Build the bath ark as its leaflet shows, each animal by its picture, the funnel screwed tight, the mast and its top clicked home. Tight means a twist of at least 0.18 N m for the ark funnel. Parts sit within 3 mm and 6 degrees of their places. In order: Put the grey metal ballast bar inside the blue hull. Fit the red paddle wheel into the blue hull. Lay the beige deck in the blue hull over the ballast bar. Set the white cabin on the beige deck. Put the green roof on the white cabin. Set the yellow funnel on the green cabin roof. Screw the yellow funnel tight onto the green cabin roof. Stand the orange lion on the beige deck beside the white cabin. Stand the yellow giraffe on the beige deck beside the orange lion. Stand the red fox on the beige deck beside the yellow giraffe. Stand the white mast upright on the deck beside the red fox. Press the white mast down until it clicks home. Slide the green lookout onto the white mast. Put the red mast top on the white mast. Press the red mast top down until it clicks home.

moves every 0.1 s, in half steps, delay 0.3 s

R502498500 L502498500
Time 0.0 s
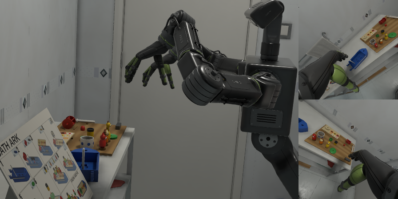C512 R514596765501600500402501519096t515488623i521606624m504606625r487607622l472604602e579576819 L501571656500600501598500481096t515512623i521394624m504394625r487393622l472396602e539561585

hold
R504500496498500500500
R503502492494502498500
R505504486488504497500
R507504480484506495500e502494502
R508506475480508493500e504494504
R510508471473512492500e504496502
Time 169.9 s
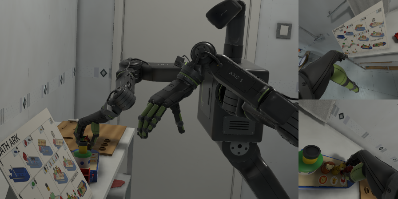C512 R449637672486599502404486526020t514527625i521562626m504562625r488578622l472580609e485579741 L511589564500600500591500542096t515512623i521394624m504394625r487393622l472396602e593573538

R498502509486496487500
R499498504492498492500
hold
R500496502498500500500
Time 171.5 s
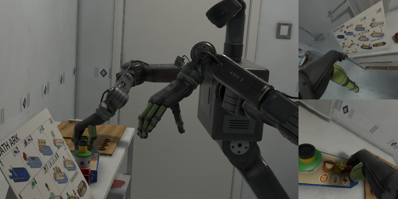C512 R449641673498599489403501523020t514527625i521563626m504562625r488578622l472580609e487582748 L511589564500600500591500542096t515512623i521394624m504394625r487393622l472396602e593573538

R501500504t498490500i500503500m500504500
Rt498489500
Rt498488500i500503500m501504500
Rt499492499i500503500m501504499
Rt500499499i500503500m500504500
Rt500503499i500503499m500505500
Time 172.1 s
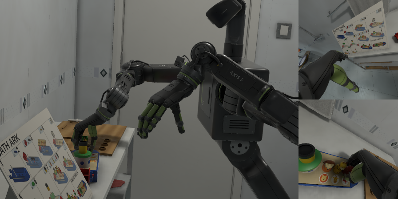C512 R449642673498599489403501523033t513517625i521565626m504566625r488578622l472580609e487582748 L511589564500600500591500542096t515512623i521394624m504394625r487393622l472396602e593573538

Ri500504500m500506501
Rt500503500i500505500m500506501
Ri500506501
Rt500501500i500504500
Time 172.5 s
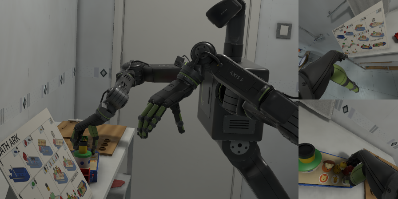C512 R449642673498599489403501523038t512517624i521568625m504571625r488578622l472580609e487582748 L511589564500600500591500542096t515512623i521394624m504394625r487393622l472396602e593573538

hold
hold
R502468501t502499500i500502500m500501500r500499500l500499500e498478500
R501436506e499464504
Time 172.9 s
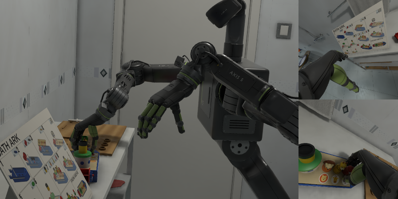C512 R449642673498599489403501523041t513519624i521574626m504575626r488578622l472580609e487582748 L511589564500600500591500542096t515512623i521394624m504394625r487393622l472396602e593573538

R498424527500508500500e503456520
R495434557500516498500 Le498504499
R490462591501528498500
R485488615502536500500
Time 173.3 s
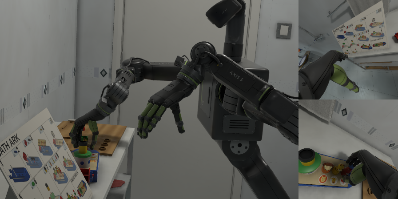C512 R448631675498599489403500525043t514518624i521576625m504576626r488577622l472579609e487575750 L511589564500600500591500542096t515512623i521394624m504394625r487393622l472396602e593573538

R484512628504538499500
R484512628504538499500
R484512626503540497500e537502559
R484512626503540497500e538500552
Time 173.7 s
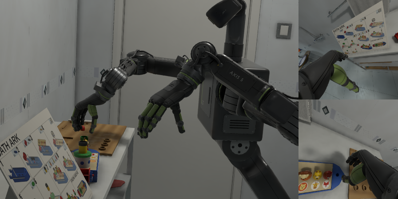C512 R446627694496599491410501545044t514518624i521576625m504576626r488577622l472579609e493573763 L511589565500600500591500542096t515512623i521394624m504394625r487393622l472396602e593573538

R484510628503538497500e536502545
R486512627503538497500e535502541
R484512626504540499500e534500537
R484512626502540500500
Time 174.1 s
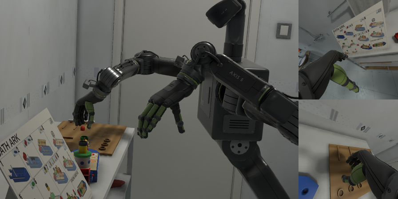C512 R441630721496600494427501569044t514518624i521576625m504576626r488577622l472579609e502574775 L511588564500600500591500542096t515512623i521394624m504394625r487393622l472396602e593573538

R484512626501538498500
R484512626501538498500
R484512626503538497500
R484512626503538497500e505500505
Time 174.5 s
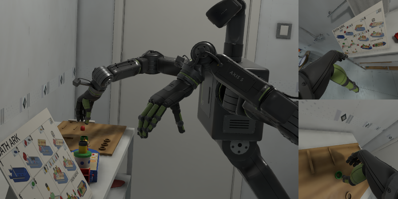C512 R438633749496600496450501587044t514518624i521576625m504576626r488577622l472579609e508575782 L511588565500600500591500542096t515512623i521394624m504394625r487393622l472396602e593573538

R483512624501540498500e500500498
R483512622501538498500e489504490
R485516615501536498500
R489518604501532498500
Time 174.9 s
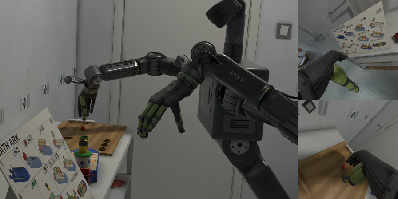C512 R433636776498600499477501597044t514518624i521576625m504576626r488577622l472579609e510576783 L511588565500600500591500542096t515512623i521394624m504394625r487393622l472396602e593572538

R490520577501524498500
R493524547502516500500
R497516519
R499504504
